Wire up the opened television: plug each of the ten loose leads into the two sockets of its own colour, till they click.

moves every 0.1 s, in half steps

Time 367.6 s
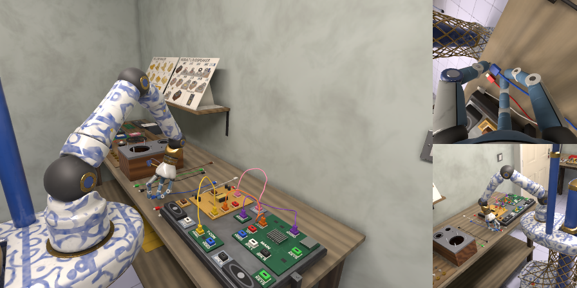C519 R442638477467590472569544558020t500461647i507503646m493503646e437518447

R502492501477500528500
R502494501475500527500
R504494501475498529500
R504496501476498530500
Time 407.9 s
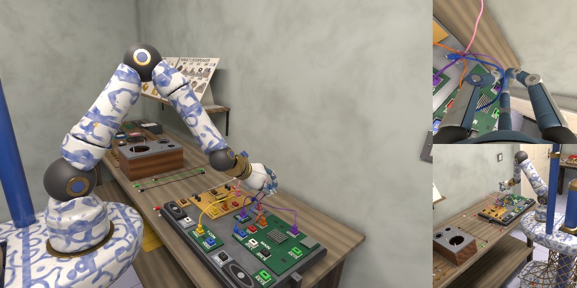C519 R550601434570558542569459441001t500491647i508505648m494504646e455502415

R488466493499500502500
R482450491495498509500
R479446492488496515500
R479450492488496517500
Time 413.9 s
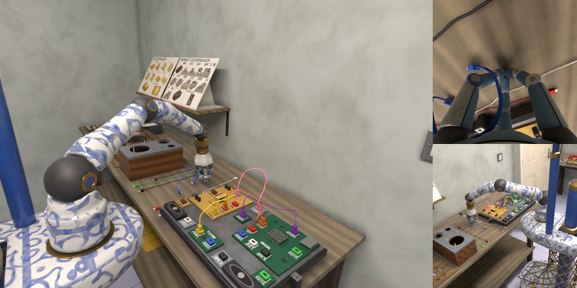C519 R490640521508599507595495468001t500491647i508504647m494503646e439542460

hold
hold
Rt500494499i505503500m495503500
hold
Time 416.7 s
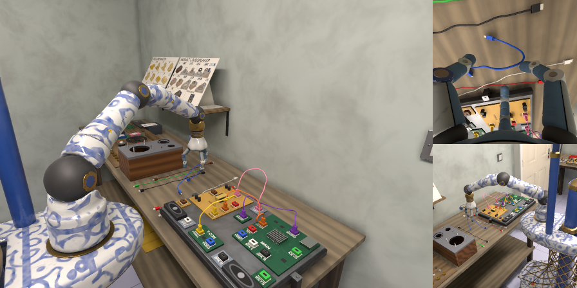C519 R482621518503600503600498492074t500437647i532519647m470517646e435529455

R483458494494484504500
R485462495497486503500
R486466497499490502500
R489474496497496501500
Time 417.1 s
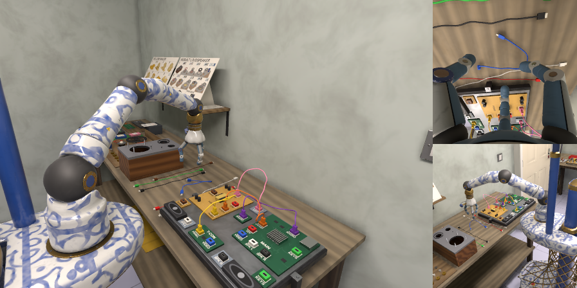C519 R478611517500600501600500503074t500437647i532519647m470517646e434524453

R494486498
hold
R500500500
hold
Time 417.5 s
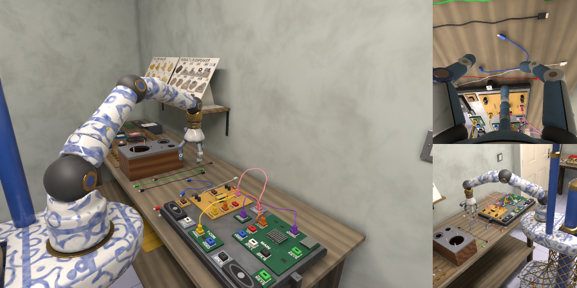C519 R478610516500600500600500503074t500437647i532519647m470517646e433524452

hold
hold
hold
hold
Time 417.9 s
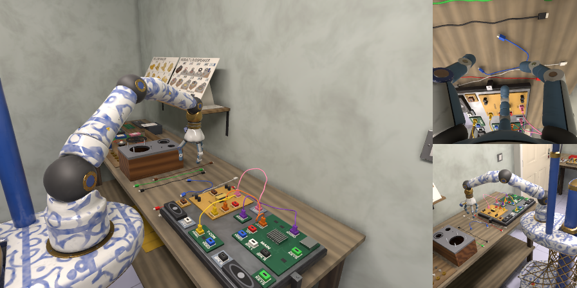C519 R478611516500600500600500503074t500437647i532519647m470517646e433524452

hold
hold
hold
hold
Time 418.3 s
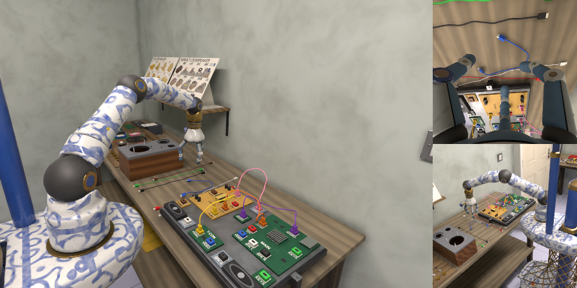C519 R478611516500600500600500503074t500437647i532519647m470517646e433524452

hold
hold
hold
hold
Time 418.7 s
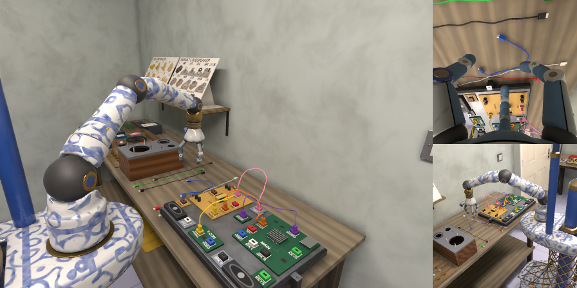C519 R478611516500600500600500503074t500437647i532519647m470517646e433524452

hold
hold
hold
hold
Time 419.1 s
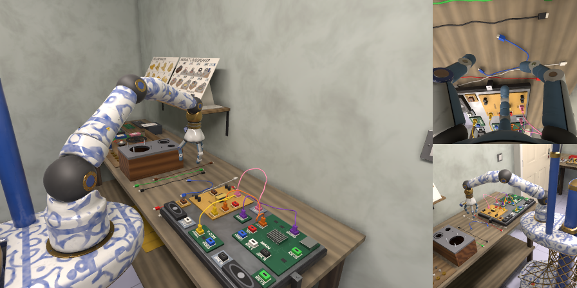C519 R478611516500600500600500503074t500437647i532519647m470517646e433524452

hold
hold
hold
hold
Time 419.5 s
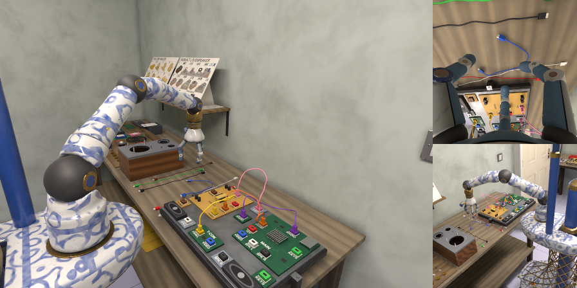C519 R478611516500600500600500503074t500437647i532519647m470517646e433524452

Rt500518500i495497500m502499500
Rt500524500
hold
hold
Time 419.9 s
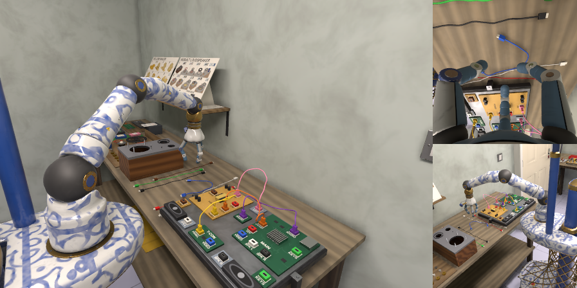C519 R478611516500600500600500503054t500459647i528516646m472516646e433524452

hold
hold
hold
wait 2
R499486504500498500500
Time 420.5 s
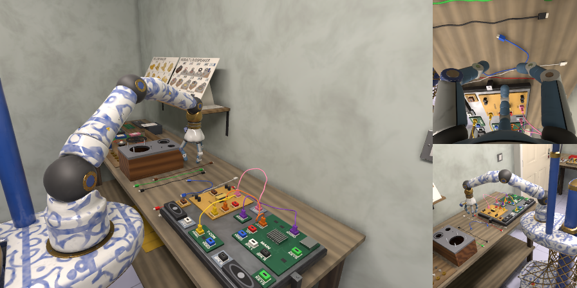C519 R478611516500600500600500503053t500460647i527516646m472516646e433524452

R497478509
R493510519500496500500
R489550530500492500500
R490574535500488500500
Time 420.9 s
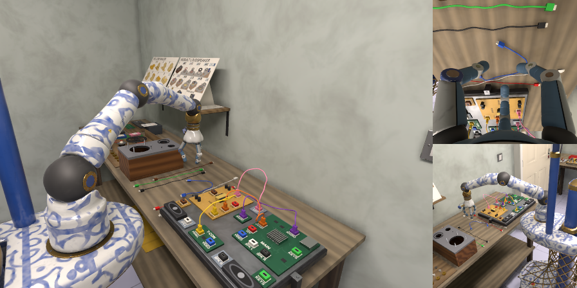C519 R476615522500600499600500508053t500460647i527516646m472516646e434528455

R489580530502488501500
R493574519502492501500
R497564508
R499552502
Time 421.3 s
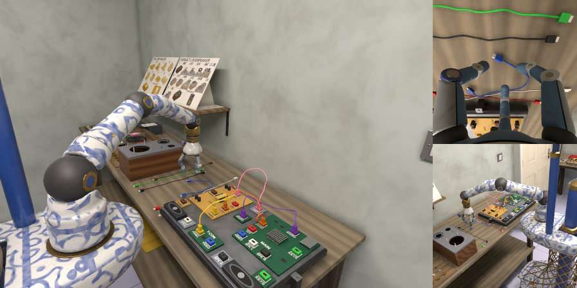C519 R474630525500600500599500513053t500460647i527516646m472516646e436538460

R500538500
R501518498
R501506498
hold
hold
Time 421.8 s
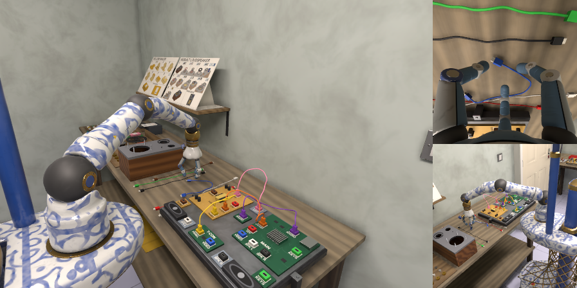C519 R474635525500600500599500513053t500460647i527516646m472516646e436541460

R500498500m501500500
hold
hold
Rm501499500
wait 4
Rm501500500
hold
hold
R502510501499500504500i495497501m505497501
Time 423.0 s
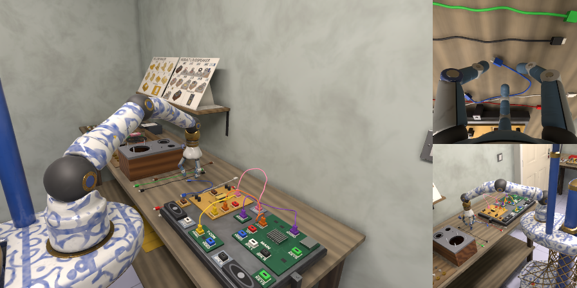C519 R474635525500600500599500513051t500460647i527516647m474515646e436541460

R503518503499500508500
R504522506499500508500i495497501m505497501
R503524503500500506500i495497501m505497501
R501522503i495497501m505497501
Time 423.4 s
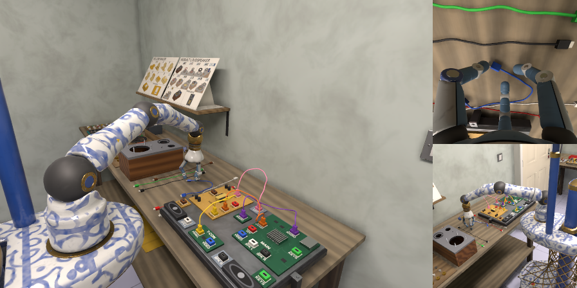C519 R475640526494600499599506512042t500460647i521512648m480512648e440547461

R500520500i495497501m505497501
R500514500i494497500m506496500
R500508500i493496499m507496499
R500504500i493496498m508495498
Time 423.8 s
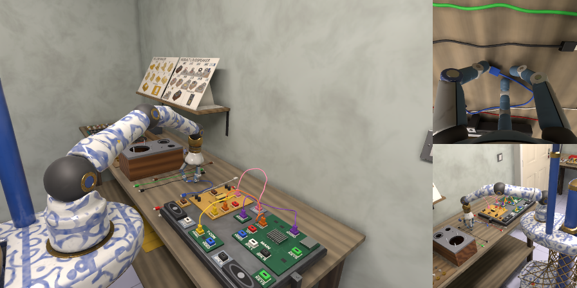C519 R475643526494600499599506512031t500460647i515509648m487508648e440549462

Ri493496498m508495497
Ri494496499m507496498
Ri495496499
Ri493496498
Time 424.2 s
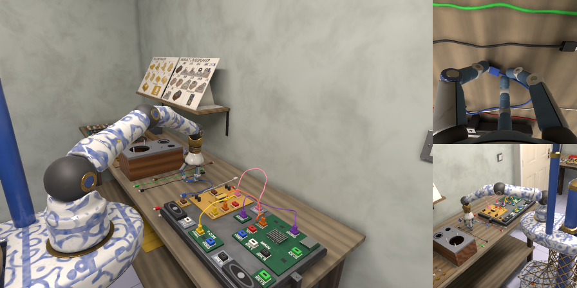C519 R475643526494600499599506512023t500460647i509505647m493504647e440549462

R501500498499502504500t500501500i492495497m502499499
R498496495498500516500t500502500i491495496
R495490490498498529500t500503500i492496496
R489486483497498537500t500501500i496499497
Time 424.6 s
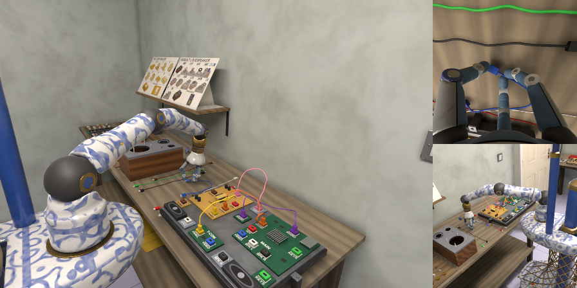C519 R474642525483599498598517512020t500462647i507503647m491502647e446552461

R482486474495498538500t500499500i498500498
R476484468495498537500t500498500
R471486464495500537500
R468488461495500538500i497499499
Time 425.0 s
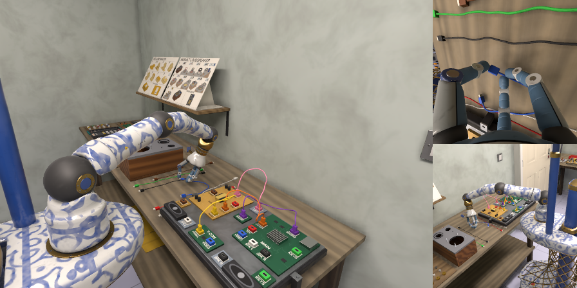C519 R467638517454588494588547512022t500460647i508504647m492503646e454554458

R466492460495498538500
R469492461495498538500
R471494464495498538500
R472496466495498537500
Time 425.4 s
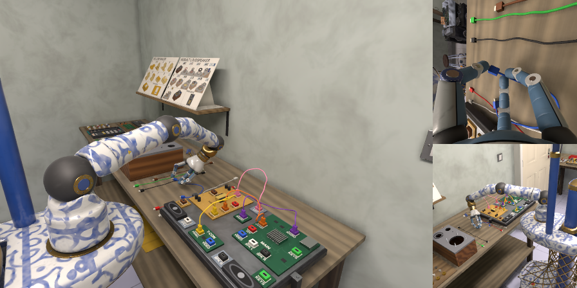C519 R460637509431572490571570510022t500460647i508504647m492503647e460557455

R476498468495498537500
R480500474494498534500
R484502479495498532500
R488500485496498528500
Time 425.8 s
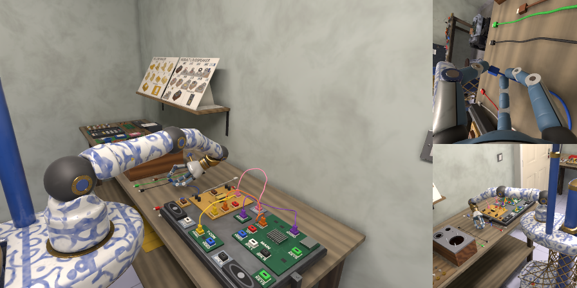C519 R455636504416552487551585508022t500460647i508504647m492503647e465567452

R491500488496500524500
R496502492497500514500
hold
hold
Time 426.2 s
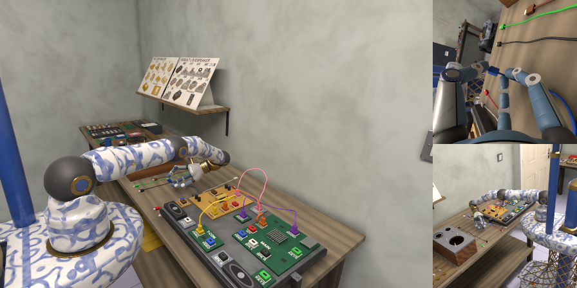C519 R454636502412544486544590507022t500460647i508504647m492503647e466574451

hold
hold
hold
hold
hold
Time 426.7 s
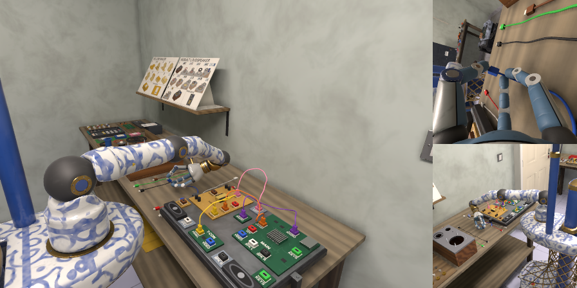C519 R454636502412544486544590507022t500460647i508504647m492503647e466574451

hold
hold
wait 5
R488498493507496488500
R477498487513492475500e469380514
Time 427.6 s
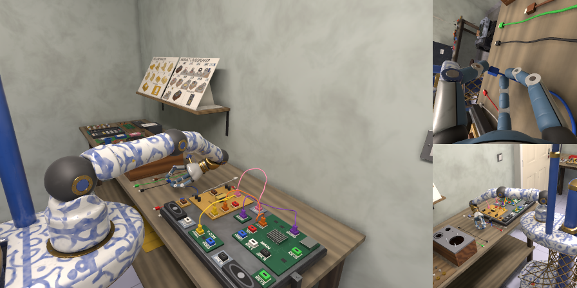C519 R453636502415550486549586511022t500460647i508504647m492503647e466569452

R472496483518486462500
R475498482522482451500
R475496480522478444500
R473496482520474444500
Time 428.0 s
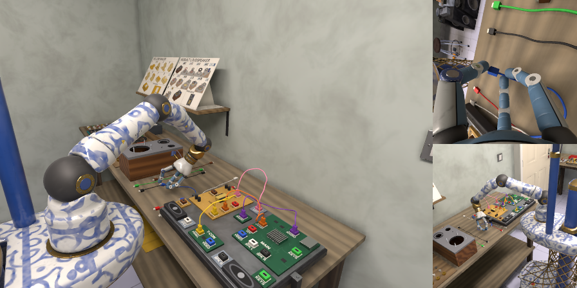C519 R448636497441579486573560532022t500460647i508504647m492503647e452539453

R470500483518472445500
R472502483515474446500
R476508485511476451500
R481516489508480460500
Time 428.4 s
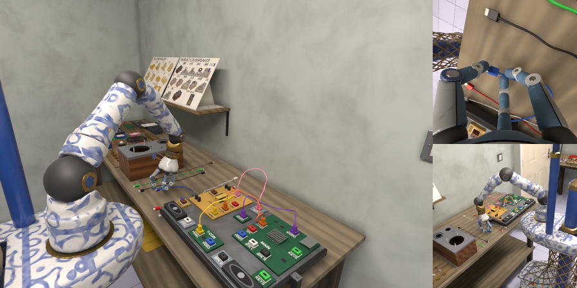C519 R443638494477597489581526553022t500460647i508504647m492503647e433521450

R489522494504488478500
R496522499
R500514500
hold
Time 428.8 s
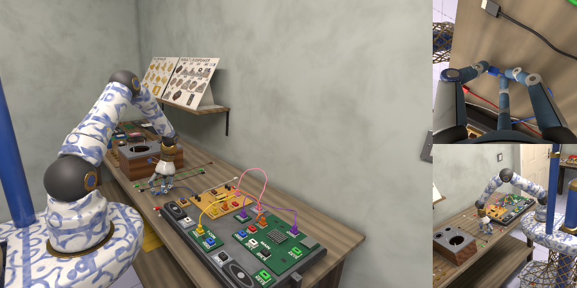C519 R443642493483598489580520556022t500460647i508504647m492503647e428520451

hold
hold
Ri505503500m496504500
hold
Ri505503500m496504500
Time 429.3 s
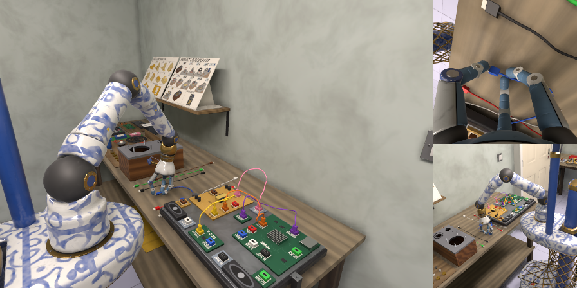C519 R443642493483598489580520556026t500460647i511506647m490505646e428521451

Ri505503500m495503500
Ri505503499m495503499
Ri505503499m495503499
Ri505503499m495503499
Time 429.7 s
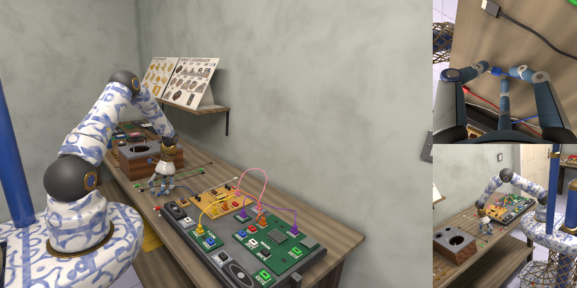C519 R443642493483598489581520556034t500460647i516509646m485509646e428521451

Ri506504500m493504500
Ri507505501m493504501
Ri508505501m492505501
Rt500501500m493504501
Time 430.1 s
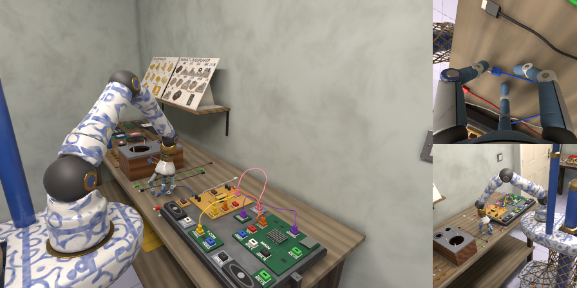C519 R443642493483598489581520556046t500460647i524514646m477513646e428521451

hold
R500496500501500498500i502501500
R499484497505500493500
R500470494509500488500
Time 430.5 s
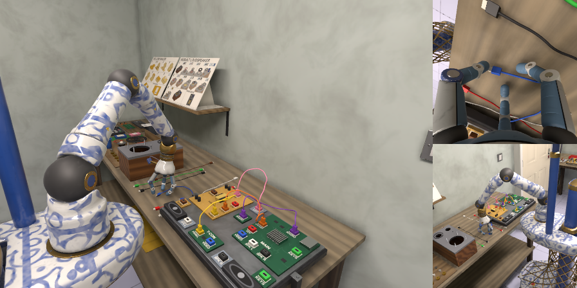C519 R443641493484598489581519556052t500461647i527516647m473516646e427519450

R498464493513500481500
R498470495515500476500
R499482497511500483500
hold
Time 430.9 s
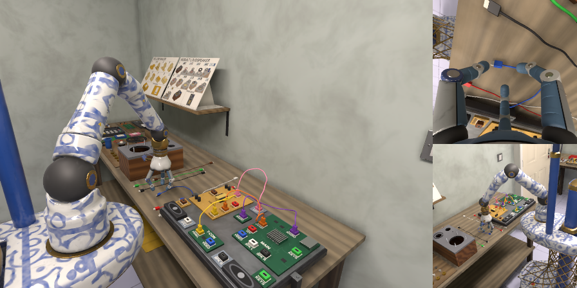C519 R443635492499600500582501557052t500461647i527516647m473516646e420511444

R503500499501500498500
hold
hold
hold
hold
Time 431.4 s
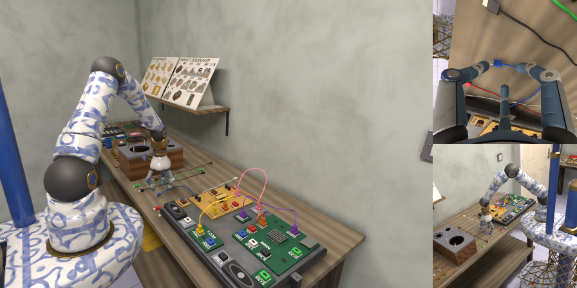C519 R443635492500600500582500557052t500461647i527516647m473516646e419511444

hold
R499500504497482503500
R499502508494464506500
R499502508493458508500
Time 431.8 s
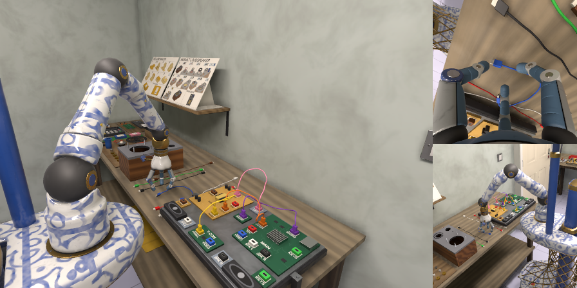C519 R443635493498600498574503568052t500461647i527516647m473516646e421512445

R499502508494462506500
R498500506496478505500
R499500502
hold
